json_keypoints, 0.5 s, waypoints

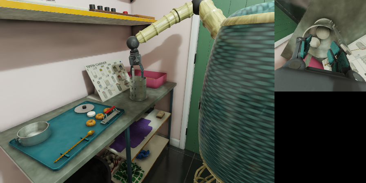R 656 -431 190, -3 -17 -98, 94 33 -9, 59. Base. Camera 192 504 471, 42 -83 -37, -90 -44 -3
{"arm": {"points": [660.0, -410.0, 307.6, 618.5, -443.9, 193.1, 693.1, -417.9, 185.9]}, "base": [0.0, 0.0, 0.000]}

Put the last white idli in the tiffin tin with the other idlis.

{"arm": {"points": [742.5, -364.6, 308.8, 711.2, -403.7, 192.7, 771.3, -352.3, 186.3]}}
